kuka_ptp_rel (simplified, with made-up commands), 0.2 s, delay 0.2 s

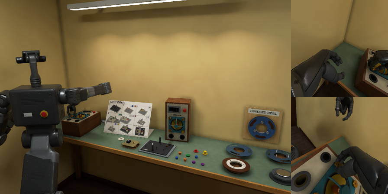R joints 88 39 -105 94 107 -41 -34, 466 -82 155, 1 0 -100, 21 98 0, 14, tips 15 33 124, 24 62 125, 6 63 125, -10 40 59, -21 40 54. L joints 5 24 -10 138 25 -79 67, 403 130 222, 25 -66 -71, -94 -35 0, 29, tips 15 -25 124, 24 -68 125, 6 -69 126, -10 -40 66, -21 -39 60. Torso joints 370. Base. Camera -1505 -610 836, 96 -7 -26, -8 -100 -2

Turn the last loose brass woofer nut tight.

R: PTP_REL {A1 3.07, A2 -0.09, A3 -2.95, A4 4.76, A5 -18.36, A6 0.22, A7 28.23}
R: GRIP(0.3)
R: SET_thumb({thumb_x 0.0, thumb_y -0.8, thumb_z 0.1})
R: SET_index({index_x 0.4, index_y 0.7, index_z -0.1})
R: SET_middle({middle_x 0.1, middle_y 1.2, middle_z 0.8})
R: SET_little({little_x -0.3, little_y 0.8, little_z -1.9})
L: PTP_REL {A1 0.99, A2 0.12, A3 0.08, A4 0.57, A5 0.40, A6 -1.29, A7 0.50}
L: GRIP(29.2)
SET_torso({t1 -6.0})
